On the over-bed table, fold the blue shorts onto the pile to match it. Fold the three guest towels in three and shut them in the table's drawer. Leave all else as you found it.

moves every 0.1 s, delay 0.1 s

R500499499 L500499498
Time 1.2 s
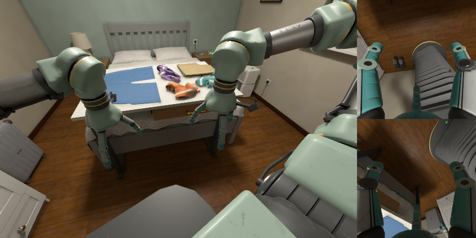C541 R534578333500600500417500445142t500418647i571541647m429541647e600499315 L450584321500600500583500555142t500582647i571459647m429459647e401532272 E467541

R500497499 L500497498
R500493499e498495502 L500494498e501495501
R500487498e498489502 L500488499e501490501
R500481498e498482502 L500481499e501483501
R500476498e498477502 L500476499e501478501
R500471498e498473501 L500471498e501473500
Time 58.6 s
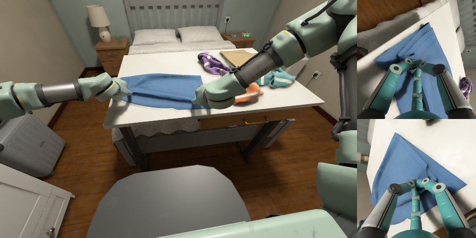C548 R528595374489565575510576436000t500495648i505503645m488504648e582505319 L435596387489561578491421561000t500506647i506499647m489496647e390545295 E492548

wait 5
L500499499
hold
hold
Rt500529479i472483474m536482470 Lt500472480i467517469m535518471
Rt500514488i485491486m523489482 Lt500486489i481509482m522510483
R501499499t500487499i507504498m500502495e506507502 L499498498t500511498i505495496m500497496
R502499498t500478500i520511502m487510499e512513502 L498498498t500524500i519487499m486489499
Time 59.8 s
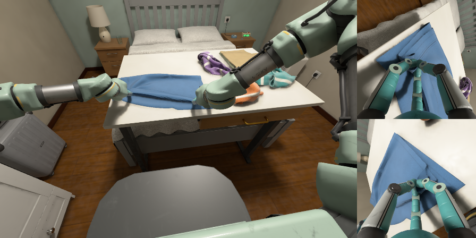C548 R528596374489565575510576435000t500494647i505503644m488504647e582505319 L434596387488561578491421561001t500507646i507498646m489496646e390545295 E492548

R503498498t500479500i523514503m484512500e518518502 L498497497t500524501i521485501m484487501
R504498498t500483500m484512502e518518502 L498497498t500517501i521486502m483488502
R504497499t500493500i509505501m493505501e511511501 L498497498t500505500i515489501m490493501
R503498499500501500500i504502501m498501501e504504501 L498498498i511492500
R502498499i500500501m501499500e503505501 L498498498t500499500i508494501
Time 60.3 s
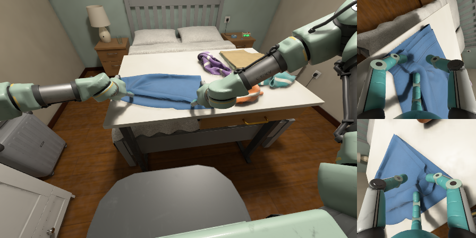C548 R529595373489565575510576435046t500470646i527516646m473516646e588510319 L433595386488561578491421561048t500531646i529484645m472483646e389544294 E492548

R502498499i499499500m501499500e507507501 L497498497i505495501
R502498499i498499500e507505500 Li502497502m500500501
R502498499e502502500 L498498498i500498501m502502500
L499498498i499499501m503502500
R501498498 L498498498i498499501m503502500
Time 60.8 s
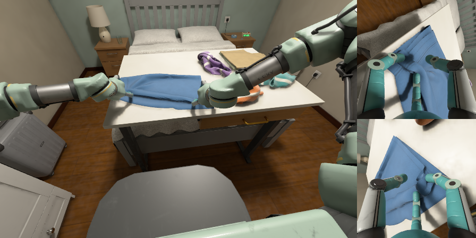C548 R530595373490566575509576435045t500469647i526515647m474515647e590511319 L432595386488561578491421561051t500530646i532482646m471483647e388544293 E492548

Li497500501
Li497500501
Li497501501
Lm501500500
Li498501500
R501498499 L500497499i498501500m502500500
R505492497499500501500e512503496 L497491496499500500500
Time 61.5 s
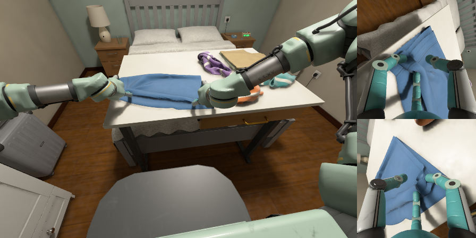C548 R531595373490565575509576435045t500469647i526515647m474515647e590511319 L432595385488561578491421561046t500530646i527484648m473485647e388544293 E492548

R510484495498499500500e523502490 L493482492497500499500
R518472493495499500500e534501482 L487471488495500499500i499500499m502501499
R524464493493499499500e540498476 L483463485493500499500m500501499
R527458495492500499500e541498473 L479459486493500499500i500500499m499500500
R528457498492500499500e536499474 L479460487493500499500
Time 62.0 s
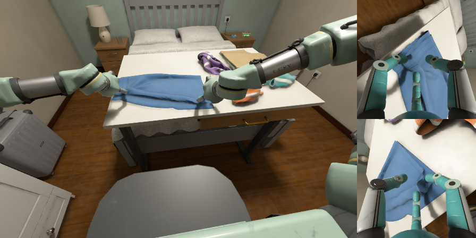C548 R536587371489569572510572432045t500470647i526515647m474515647e601511313 L428587382489565575490424565043t500530646i525485647m475485646e385538289 E492548

R528458501492500499500e530498475 L478462490493500499500
R528458504492500499500e525499478 L479463491493500499500
R529458506492500499500 L479465493493500499500
R528458507493500499500 L480467494494499499500
R524464507494499499500 L484473496495500500500
